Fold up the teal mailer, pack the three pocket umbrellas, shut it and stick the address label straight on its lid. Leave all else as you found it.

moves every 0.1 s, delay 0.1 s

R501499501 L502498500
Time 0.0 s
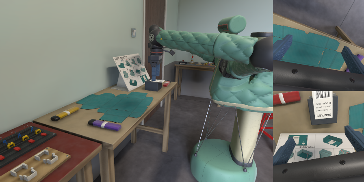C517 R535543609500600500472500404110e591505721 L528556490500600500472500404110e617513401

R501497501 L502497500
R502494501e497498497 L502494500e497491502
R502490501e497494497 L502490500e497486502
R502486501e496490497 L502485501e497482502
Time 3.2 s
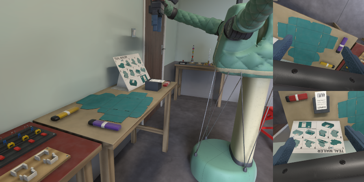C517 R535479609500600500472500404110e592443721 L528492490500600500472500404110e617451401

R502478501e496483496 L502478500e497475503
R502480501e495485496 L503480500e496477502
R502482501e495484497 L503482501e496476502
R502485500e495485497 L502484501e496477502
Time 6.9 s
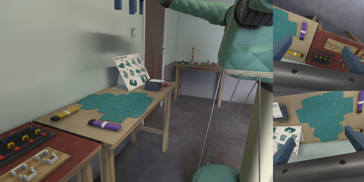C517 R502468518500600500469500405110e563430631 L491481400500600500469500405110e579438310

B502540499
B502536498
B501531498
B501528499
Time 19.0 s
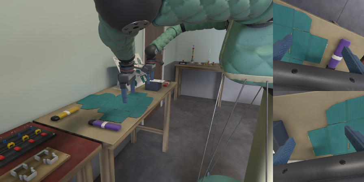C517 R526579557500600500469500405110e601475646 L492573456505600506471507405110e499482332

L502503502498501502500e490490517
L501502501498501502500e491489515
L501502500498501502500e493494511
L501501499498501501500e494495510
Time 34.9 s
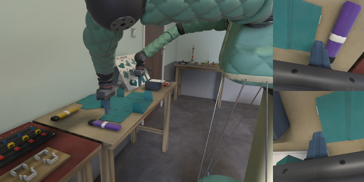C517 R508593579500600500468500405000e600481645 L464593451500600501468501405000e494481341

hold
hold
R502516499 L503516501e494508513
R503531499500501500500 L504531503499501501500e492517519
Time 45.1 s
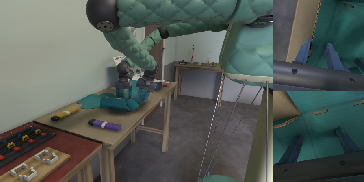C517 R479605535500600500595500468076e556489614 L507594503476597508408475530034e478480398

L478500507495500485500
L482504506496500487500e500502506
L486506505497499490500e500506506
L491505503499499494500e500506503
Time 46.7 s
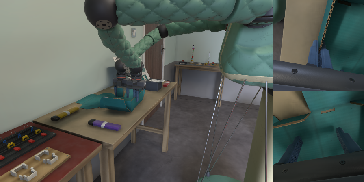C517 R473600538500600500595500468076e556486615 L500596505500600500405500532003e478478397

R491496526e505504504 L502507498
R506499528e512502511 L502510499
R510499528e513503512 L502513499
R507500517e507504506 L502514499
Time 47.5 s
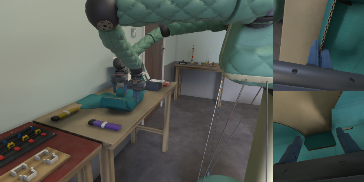C517 R470599552500600500595500468076e560485620 L500597505500600501405499532003e478479398

R506498498 L501509499
R510497497 L501510499
R512491496
R511486496
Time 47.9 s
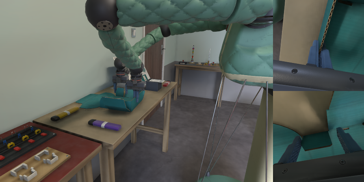C517 R472598552500600500595500468078e561484620 L500597505500600501405500532003e478479398

R516483495
R520484493
R523485491e504493504
R526487490
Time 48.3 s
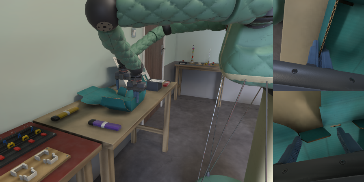C517 R478591550498600500595502468078e565481624 L501598505501600500406501534004e478479398

R527492489 L499505500500498501500
R529498489
R530504489
R531509489 L499504500
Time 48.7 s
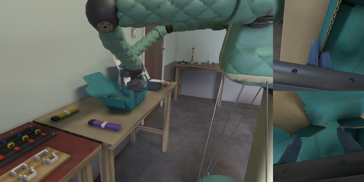C517 R487586546497600501595503468078e568477627 L501599505501600500406501534004e478480398

R523512491498500496500e498508498 L499501500
R514513495498500494500e495508496 L499497500
hold
L499497500
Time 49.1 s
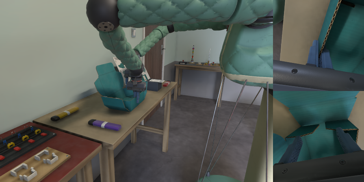C517 R494587543498600501595502468075e570476628 L501598505500600500406500534004e478480398

hold
hold
R507511497498502497500
R511511494498504497500
R514511493498505496500
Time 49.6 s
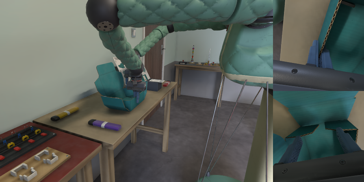C517 R495587543498600501594502467076e570477629 L501598505500600500406500534004e478480398

R513510493498505496500
hold
hold
R504505498
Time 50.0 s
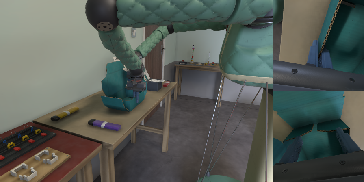C517 R498588541500600500592500462074e571478629 L500598505500600500406500533004e478479398

hold
hold
hold
L500498500500498499540
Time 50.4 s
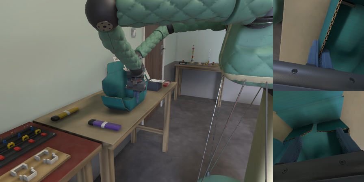C517 R498588541500600499592499461075e571478629 L500598505499600500406499533004e478479398

L500498500500498499540
L500498500500498499540
L501499499500499499540
R502505500 L501499499500500500521
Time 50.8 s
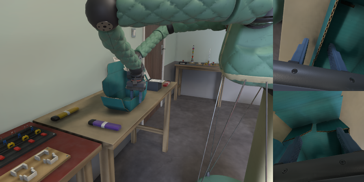C517 R499588541501600499592499461076e571478629 L500598505500600500405500532044e478479399

hold
hold
hold
L501488498
Re497507497 L502467495e500482492
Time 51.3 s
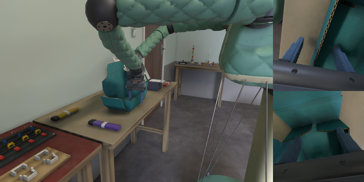C517 R499588541501600499592499461076e571478629 L500598505500600500405500532064e478479399

L501454489501496500500e500473483
L498454480500490500500e502474473
L495465470500482500500e504483463
L491471461500474500500e507488455
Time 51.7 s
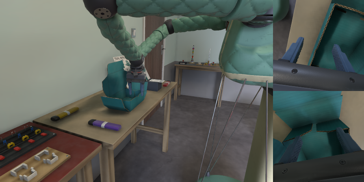C517 R499588541501600499592499461076e571479629 L500583501500600500404500526064e478469391

Re495506496 L489479456500470499500e509492452
L488481456500470499500
L484482457500469500500
L482490460499469500500
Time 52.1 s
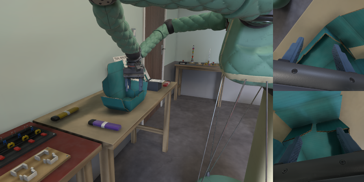C517 R499589541501600499592499461076e571478629 L495572484500600501401500486064e482463370

L475495465499469500500e511501467
L469501470500469500500e510503473
L464506473500469500500e509508477
L461511473500469500500e507510483
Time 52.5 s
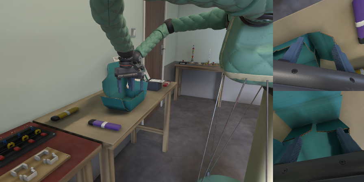C517 R499589541501600499592499461076e571478629 L485570469500600501417500444064e488463354

L461512476500470500500
L462514478499470500500
L467524485499476500500
L473533496500487501500
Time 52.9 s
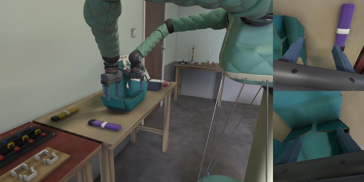C517 R499589541501600499592499461076e571478629 L469576458501600500450501413064e491467346

L487531511500496501500e489519524
L503513526e486508532
L513495536501500502500
L516489537502500505500
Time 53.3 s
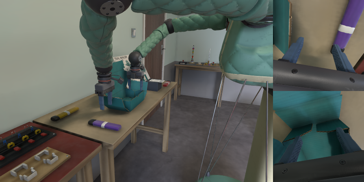C517 R499589541501600499592498461076e571478629 L462587461500600500461500408064e488473352

L513489536503500508500
L511488537505501512500e490498527
L508490538506501515500
L507493537507500516500
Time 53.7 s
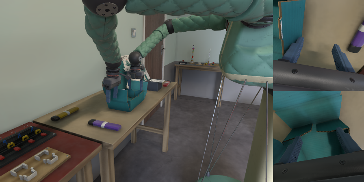C517 R499589541501600499592498461076e571478629 L467583477489599505461500408064e485471361

L507500536507500516500
L505507532507500516500
L503515527508500516500e495523521
L499524518508500516500
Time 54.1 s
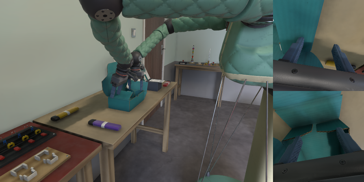C517 R499588541501600499592498461076e571478629 L469582491467593513461499408063e482475371

L495530508507500516500
L491535498506500515500e504540500
L491527494505500511500e504529498
L495515494502500506500
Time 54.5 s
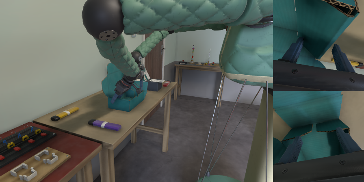C517 R499588541501600499592498461076e571478629 L467594496448582523461500408065e482488374

hold
L500500498
hold
L501499499500500500460
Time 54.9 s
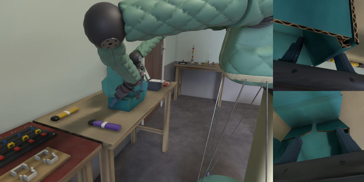C517 R499588541501600499592498461076e571478629 L466598495443579525461500408064e483492373

L501499499500500500460
L501499499500500500460
L500499499500500500460
L500499499500500500467
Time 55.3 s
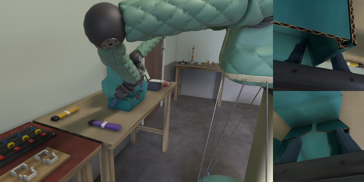C517 R499588541501600499592498461076e571478629 L466598495444579525461501408040e483492373

hold
hold
hold
hold
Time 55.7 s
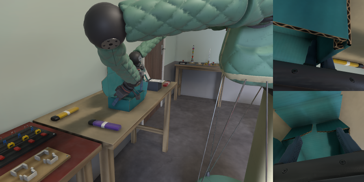C517 R499588541502600499592498461076e571478629 L466598495444579525460501408009e483492372

hold
L500506499500500502500
L499513499501499503500
L498519499502499504500
L498521499502499504500e502519507
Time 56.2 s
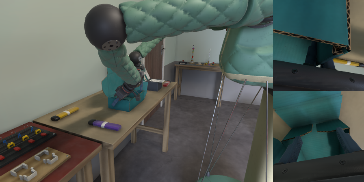C517 R499588541501600499592498461076e571478629 L466599495442577526460500408010e483494372

L498519499
hold
hold
R500490503501512500488 L498516499502499505514
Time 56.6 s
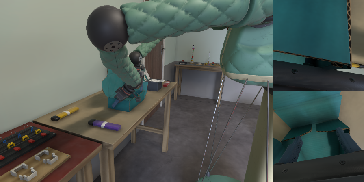C517 R499588541502600499592498461076e571479629 L466600495442577526460500408010e483494373

R500474506501525500500
R499463508501530501500e509485507
R500463509501530501500e509482507
R502470512501530500500
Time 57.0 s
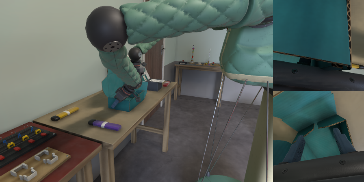C517 R499580543501600499577499437064e574475631 L466601495443578525460500408024e483494373

R505478517500531500500
R509491523500530500500
R512499530500530500500e523502514 L497514499502499506500
R515505533500530500500e525503514 L498509499501499503500
